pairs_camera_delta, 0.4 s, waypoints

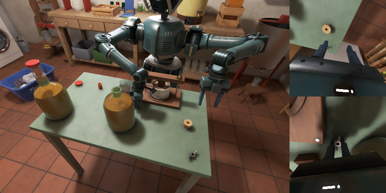R -57 46 853, -17 72 67, 12 69 -71, 20. L 292 32 657, -6 86 50, 99 13 -11, 60. Base. Camera 1400, 2 -72 -69

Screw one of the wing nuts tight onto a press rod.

R: position x=+1 y=-22 z=-21 rotation rx=-0.3 ry=+0.1 rz=-0.3 grip=-19 | L: position x=+0 y=-1 z=+0 rotation rx=+0.4 ry=+0.1 rz=-0.2 | base forward=-1 left=+0 turn_left=+0.0
